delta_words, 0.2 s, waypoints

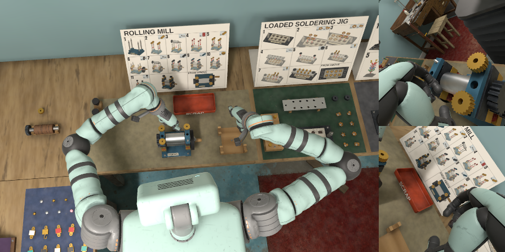R 173 1154 410, 0 100 -1, -43 1 90, 23, tips 13 15 90, 13 64 92, 5 37 62. L -69 1227 414, 0 100 -1, -90 0 44, 12, tips 11 -23 89, 14 -58 91, 5 -36 62. Base. Camera 1364, 0 95 32, 100 -1 0

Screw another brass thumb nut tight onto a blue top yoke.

R left 3 up 1 near 1 tipaway 0 close 1i500500501m500500499 L left 3 near 1 tipaway 0 open 3t502502501i500500500m500500500
